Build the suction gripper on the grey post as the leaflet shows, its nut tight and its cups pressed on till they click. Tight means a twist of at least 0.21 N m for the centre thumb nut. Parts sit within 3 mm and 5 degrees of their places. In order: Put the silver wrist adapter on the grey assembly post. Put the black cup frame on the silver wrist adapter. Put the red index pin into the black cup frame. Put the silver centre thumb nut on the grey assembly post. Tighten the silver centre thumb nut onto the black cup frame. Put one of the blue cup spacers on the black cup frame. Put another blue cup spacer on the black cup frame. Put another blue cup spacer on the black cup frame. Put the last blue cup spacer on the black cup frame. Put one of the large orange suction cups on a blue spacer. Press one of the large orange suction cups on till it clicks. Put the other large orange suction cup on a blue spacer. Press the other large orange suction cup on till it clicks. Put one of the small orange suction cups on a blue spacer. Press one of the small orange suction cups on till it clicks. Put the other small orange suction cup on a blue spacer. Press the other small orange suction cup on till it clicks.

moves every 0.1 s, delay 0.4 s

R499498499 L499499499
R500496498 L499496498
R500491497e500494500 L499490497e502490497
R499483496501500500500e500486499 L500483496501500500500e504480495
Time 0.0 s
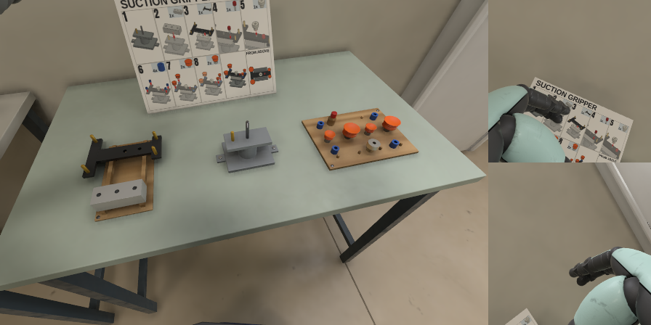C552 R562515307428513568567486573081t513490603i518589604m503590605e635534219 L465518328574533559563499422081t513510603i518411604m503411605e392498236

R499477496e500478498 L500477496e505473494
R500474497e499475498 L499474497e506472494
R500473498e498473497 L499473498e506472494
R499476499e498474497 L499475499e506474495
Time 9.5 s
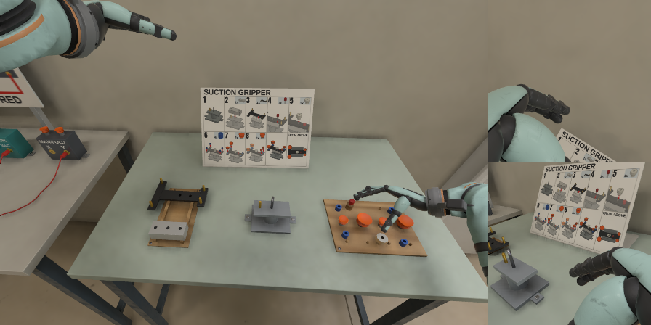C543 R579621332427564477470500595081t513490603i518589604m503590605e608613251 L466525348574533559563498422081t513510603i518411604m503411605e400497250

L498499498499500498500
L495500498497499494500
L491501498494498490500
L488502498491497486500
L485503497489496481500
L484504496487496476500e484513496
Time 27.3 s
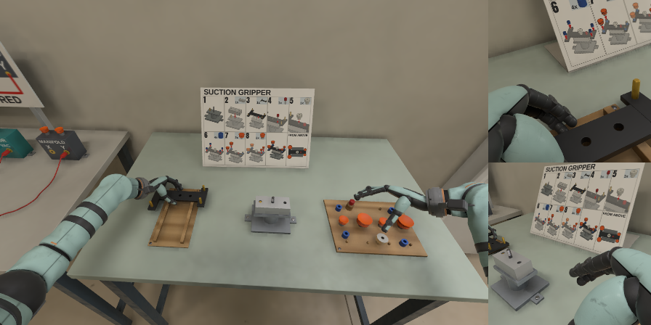C543 R579621332427564477470500595081t513490603i518589604m503590605e609613251 L443654370557582496494500400044t513489605i518432606m503434606e404608277

Lt500495499i500504499m500504499
Lt501488498i500507498m500506499
Lt501482497i500510498m500507499
hold
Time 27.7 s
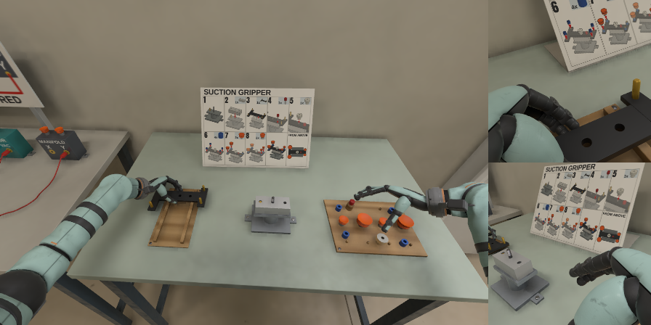C543 R579621332427564477470500595081t513490603i518589604m503590605e609613251 L443654370557582496494500400038t513487605i518437606m503436605e405608277

Lt501483497i499511498m500506499
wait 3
L500488499
L503478498
L516471495
L530467491
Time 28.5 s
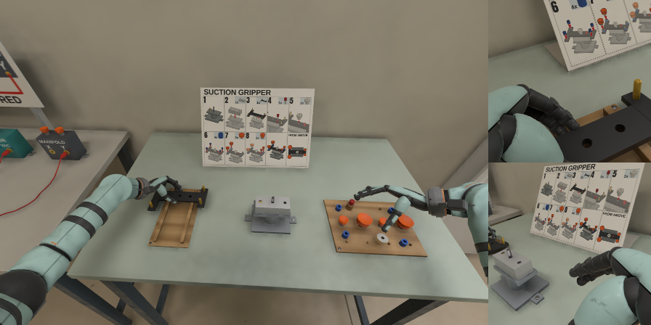C543 R579621332427564477470500595081t513490603i518589604m503590605e609613251 L443654370557582496494500400035t513486605i517438605m503438605e405608277

L539466488
L543468487
L546473487
L547477487
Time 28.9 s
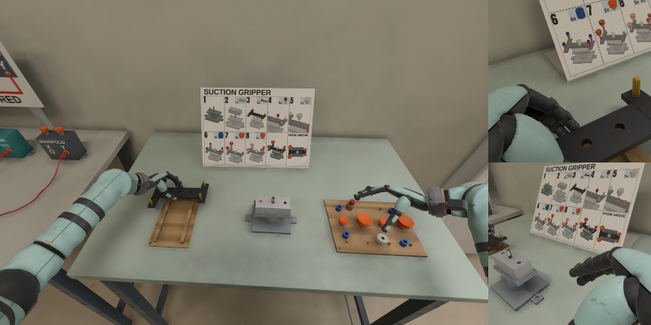C543 R579621332427564477470500595081t513490603i518589604m503590605e609613250 L448645369557582497495500400035t512486605i517438605m503438605e402606276

L549482486e521509509
L550485485
L551488485
L551489485
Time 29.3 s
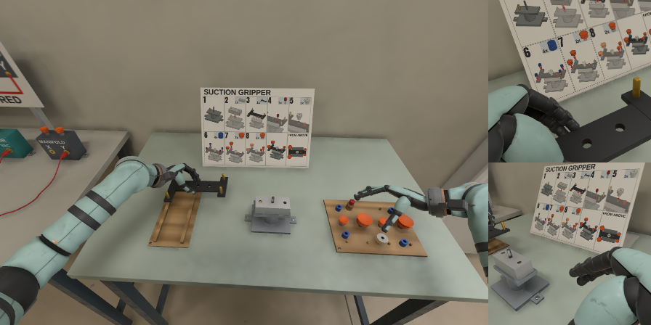C543 R579621332427564477470500595081t513490603i518589604m503590605e609613251 L467633364556582497495500400035t512486605i517438605m503438605e404606279

L551491485
L550492485
L548494485
L544496487
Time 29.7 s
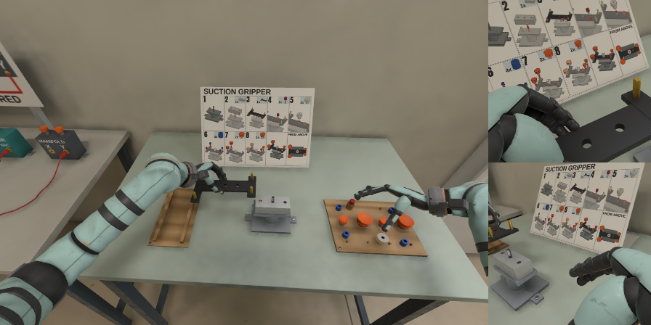C543 R579621332427564477470500595081t513490603i518589604m503590605e609613250 L489627358557582497495500400035t512486605i517438605m503438605e416610283

L530503490
L515507494
L505505497
hold
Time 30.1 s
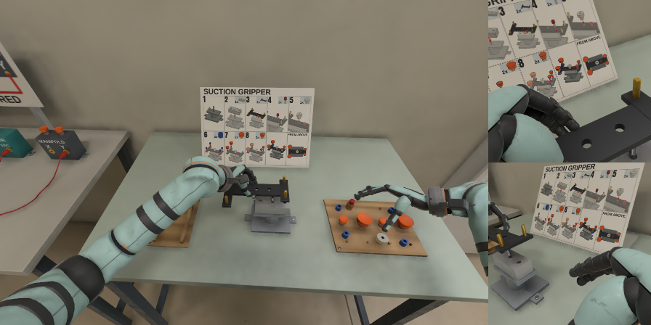C543 R579621332427564477470500595081t513490603i518589604m503590605e609613250 L509625353557582496494500400035t512486605i517438605m503438605e427612286

hold
hold
L499498500500499501500
L499498501501499502500
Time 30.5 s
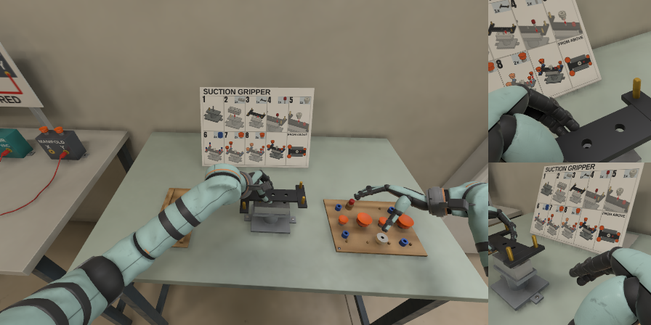C543 R579621332427564477470500595081t513490603i518589604m503590605e608613250 L518628351557582496494500400035t512486605i517438605m503438605e434613286

L499498501501500502500
L499499500500500502500
L499500500t502483497i500510498m500507498
L498501499
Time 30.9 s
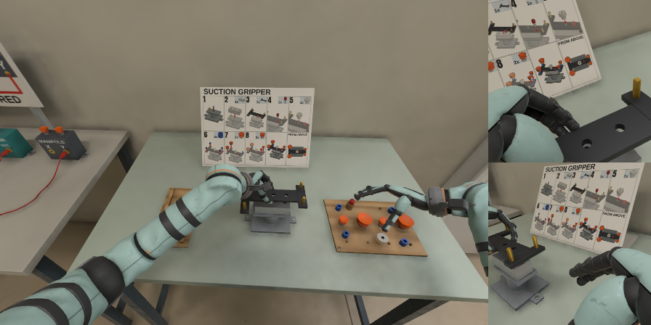C543 R579621332427564477470500595081t513490603i518589604m503590605e608613250 L518628351556583497495500400035t512486605i517438605m503438605e435613286

L498502499
L499503499
L499505499
L499507498
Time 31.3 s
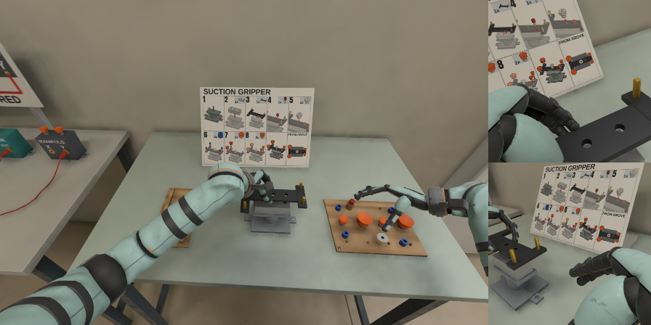C543 R579621332427564477470500595081t513490603i518589604m503590605e608613250 L518629352554584497495500400035t512486605i517438605m503438605e435612286

L499508498
L499508499
L498504499
hold
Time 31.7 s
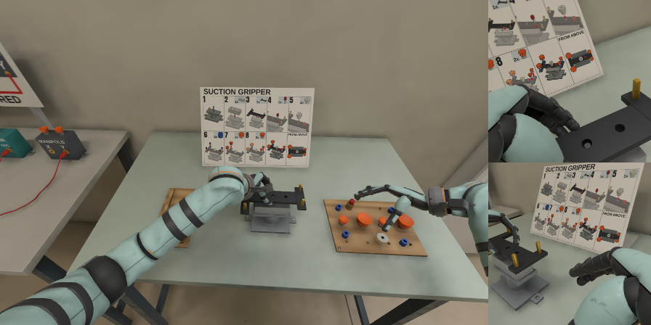C543 R579621332427564477470500595081t513490603i518589604m503590605e608613250 L518632352554584497495500400035t512486605i517438605m503438605e435614285

hold
hold
Ri499500500m500494500
Ri498500500m500472495
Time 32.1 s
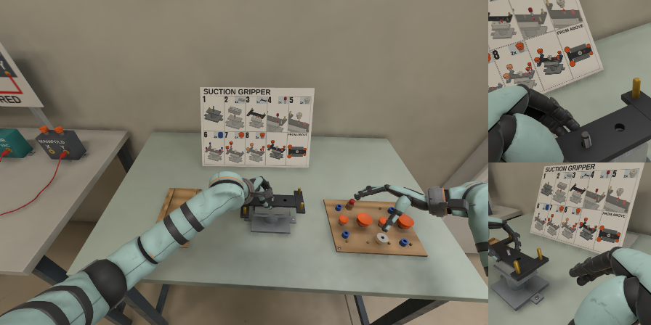C543 R579621332427564477470500595081t513490603i518589604m503590605e608613250 L518635351554584497495500400035t513486605i518438605m503438605e435614284

Ri496500500m501453477
Ri496500500m502455463
Rm502474466
Rm501491479
hold
Rm500499495
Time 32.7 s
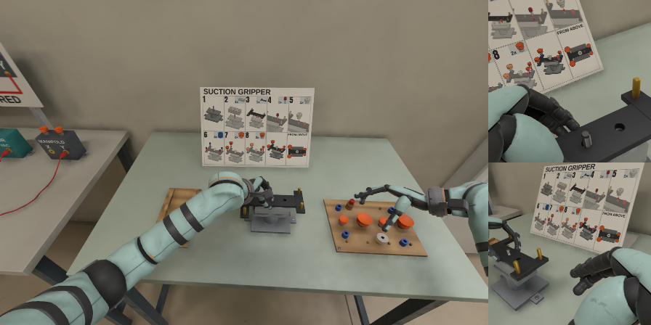C543 R579621332427564477470500595069t513490603i515589604m503553594e608613250 L518635351554584497495500400035t513485605i518438605m503438605e435614284

L499499499t501487498i500508499m501505499
Lt500496500i500503500m500502500
L499498499t500501500i500499500m500499500
Lt500501500i500499500m500499500
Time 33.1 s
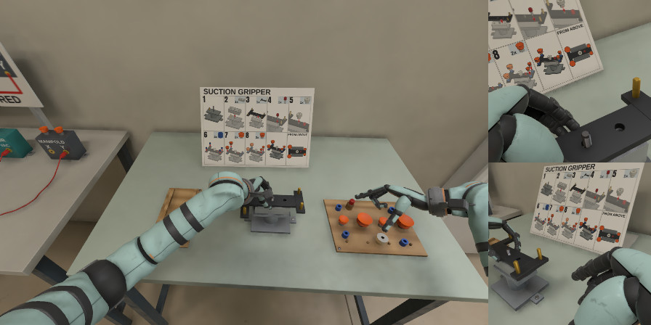C543 R579621332427564477470500595060t513489603i513588604m505537566e608613250 L518635351554584497495500400035t513485605i518438605m503438605e435614284

Lt500502500i500498500m500498500
Lt500502500i500498500m500498500
Lt500505500i500494500m500494500
L499498499t500508500i500491500m500491500
Lt500506500
hold
R499496499t500501500i500501500 L499497499
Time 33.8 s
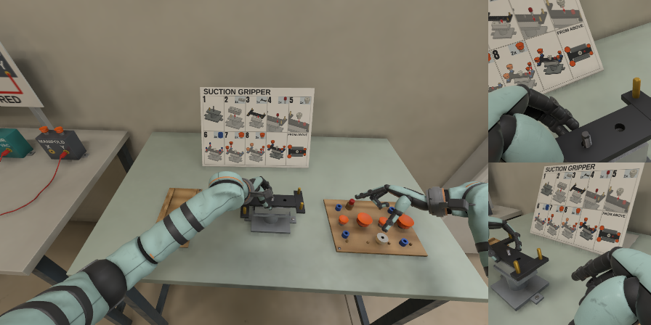C543 R579621332427564477470500595060t513489603i513588604m505536563e608613251 L518635352554584497495500400041t513489605i518435606m503435606e435614285

R500488499 L498490499
R503480501500501500500t500502501i500497501 L496482499
R506481507500507499500t500507501i500491501 L491472498t500499500
R508486512500513498500t500512501i500490501 L483466496500502498500
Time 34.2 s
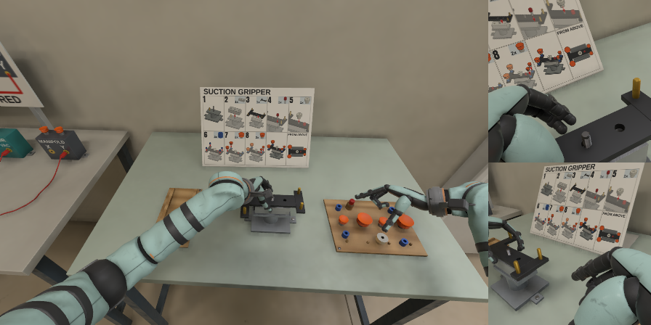C543 R579621332427564477470500595060t513489603i513588604m505536563e609613251 L518635352554584497495500400055t512495605i518427606m503427606e435614285

R509493515500516498500t500514501i500488500 L469475492499505496500
R508500516500518497500t500512500i500489500e492506500 L457487489499507494500
R507504515500519497500t500511500i500488500e489509499 L451494488498508493500
R506506514499519497500t500512500i500488500e490509498 L450497487498509493500
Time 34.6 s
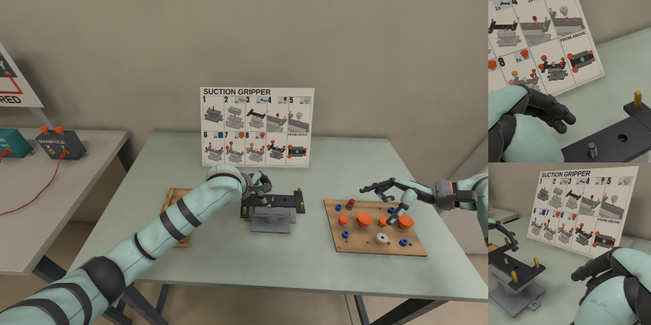C543 R580615334426565480474501597056t513492604i513585605m505536563e611610251 L516628351554584497495500400056t512495605i518427606m503427606e434613286

R506508514499519497500t500504500i500497500 L451499487498509492500
R506510513500519497500t501517497i501485497m500500498 L451500488498508492500
R506512511500519497500t500501500i500496500m500500499 L451501488498508493500
R505513510500519497500t500503500 L452503488498509493500
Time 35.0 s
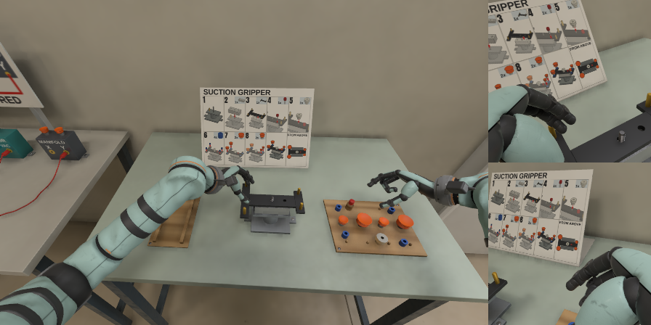C543 R585615343426568501504502600031t513509605i513568605m505536563e608613251 L498621346561579490485499401055t512494605i518427606m503427606e413611279

R503515509500518497500t500508499i500492499 L454504489498508493500e476493478
R502517508500518497500t502523493i503478492m500500498 L457503490498507494500e482496480
R503519507499519497500t499499500i499502500m500500501 L467502492498505495500
R503520507499519497500 L478501495499504497500
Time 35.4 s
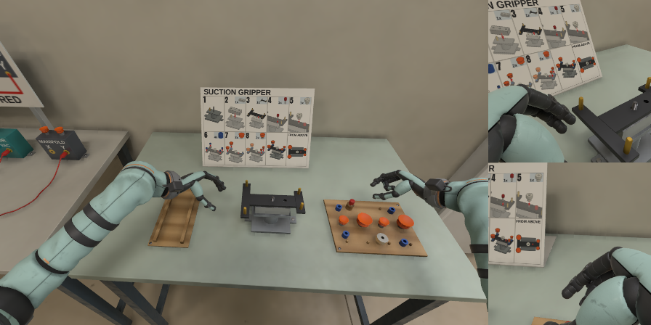C543 R588621349432571521532503595016t513519604i514558605m505536562e603618249 L477621341567571480472499404055t512494605i518427606m503427606e396608268

R502523508500518497500t499486503 L489500497
R500525507500516497500
R498523505499510498500
R497520503
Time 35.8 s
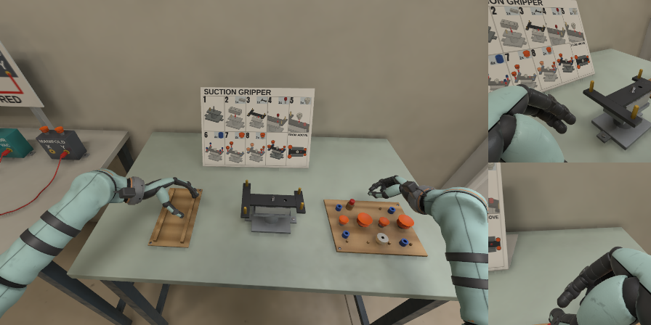C543 R590628354443573537556502583002t513529602i515550603m505536561e595623249 L462622337571565472464500407055t512494605i518427606m503427606e391606261

R498511501500501499500
R500503499
hold
L500499499
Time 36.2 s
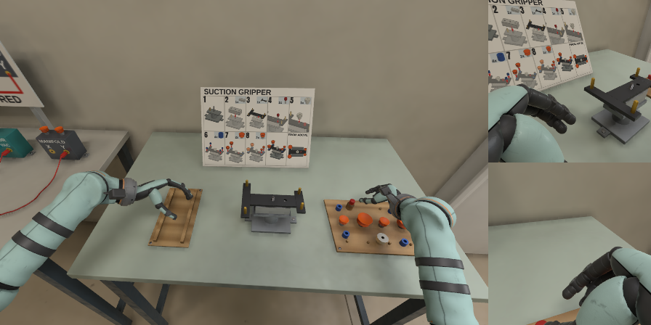C543 R591639357453575546570501571017t513518604i513560605m505536563e587626249 L460622336571565471462500407055t512494605i518427606m503427606e391606261

hold
hold
L501499499
hold
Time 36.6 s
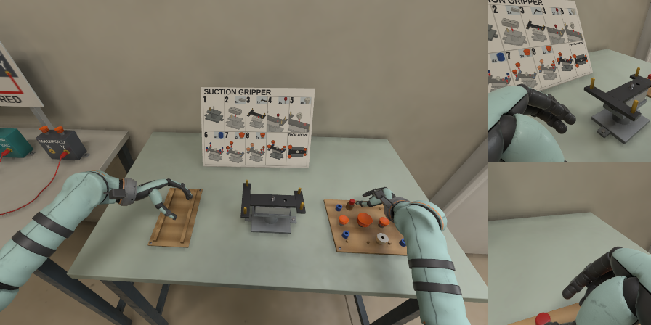C543 R590641357454576546571500571018t513518604i513560605m505536563e586627249 L460622336571565471462500407055t512494605i518427606m503427606e391606261

R501499499 L501499499
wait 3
R498503502
R495509504
R494512505
R495512505
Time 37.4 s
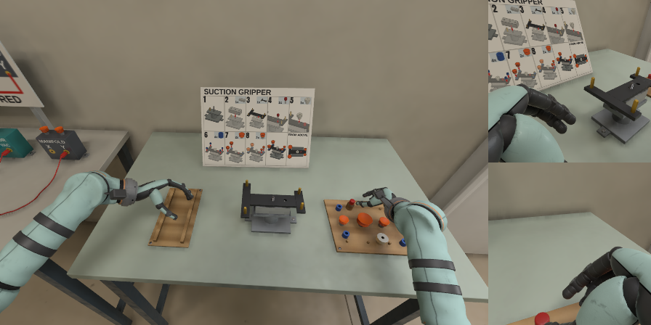C543 R591641357454576546571500571018t513518604i513560605m505536563e586627249 L460623336571565471462500407055t512494605i518427606m503427606e391606261

R495510504
R497507502
R499503500
hold
